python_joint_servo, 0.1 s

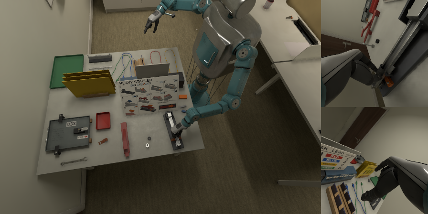R joints 43 60 -18 132 54 -71 32, 481 -246 1202, 40 14 -91, 85 31 42, 56, tips 15 -2 125, 15 96 125, 6 43 74. L joints 33 40 -21 77 21 -57 -3, 577 464 916, 6 42 -91, -99 14 0, 2, tips 16 -34 124, 16 -56 126, 6 -45 63. Torso joints 389. Base. Camera 829 636 1966, -21 -37 -91, -91 41 5
right.servo_j([0.751, 1.046, -0.316, 2.303, 0.944, -1.231, 0.553])
right.gripper.move(0.056)
right.move_thumb(0.015, -0.002, 0.125)
right.move_index(0.015, 0.096, 0.125)
right.move_middle(0.006, 0.043, 0.074)
left.servo_j([0.574, 0.696, -0.367, 1.346, 0.372, -1.001, -0.060])
left.gripper.move(0.002)
left.move_thumb(0.016, -0.034, 0.124)
left.move_index(0.016, -0.056, 0.126)
left.move_middle(0.006, -0.045, 0.063)
torso.move(0.389)
base.move(0.000, 0.000, 0.000)

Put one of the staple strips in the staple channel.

right.move_thumb(0.015, -0.001, 0.125)
right.move_index(0.015, 0.095, 0.125)
left.servo_j([0.576, 0.702, -0.364, 1.332, 0.384, -0.990, -0.072])
left.gripper.move(0.000)
left.move_thumb(0.017, -0.044, 0.120)
left.move_index(0.018, -0.044, 0.122)
left.move_middle(0.006, -0.045, 0.062)
